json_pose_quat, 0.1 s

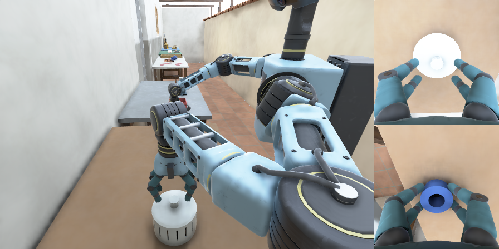R 558 -229 26, 0 0 -100, -28 96 0, 40, tips 19 -30 131, 19 27 131, -19 32 131, -19 -29 131. L 303 335 139, 0 0 -100, -92 -40 0, 62, tips 19 39 131, 19 -40 131, -19 -39 131, -19 38 131. Base. Camera 134 656 525, 33 -83 -45, -93 -37 -1
{"right": {"position": [0.558, -0.229, 0.026], "rotation": [0.000, 0.142, -0.990, 0.001], "gripper": 0.040, "thumb": [0.019, -0.030, 0.131], "index": [0.019, 0.027, 0.131], "middle": [-0.019, 0.032, 0.131], "ring": [-0.019, -0.029, 0.131]}, "left": {"position": [0.303, 0.335, 0.139], "rotation": [0.000, 0.837, -0.547, -0.001], "gripper": 0.062, "thumb": [0.019, 0.039, 0.131], "index": [0.019, -0.040, 0.131], "middle": [-0.019, -0.039, 0.131], "ring": [-0.019, 0.038, 0.131]}, "base": [0.000, 0.000, 0.000]}

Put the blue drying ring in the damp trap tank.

{"right": {"position": [0.557, -0.227, 0.035], "rotation": [0.001, 0.146, -0.989, 0.001], "gripper": 0.022, "thumb": [0.019, -0.019, 0.129], "index": [0.019, 0.016, 0.128], "middle": [-0.019, 0.018, 0.128], "ring": [-0.019, -0.017, 0.128]}, "left": {"middle": [-0.019, -0.038, 0.131], "ring": [-0.019, 0.039, 0.131]}}
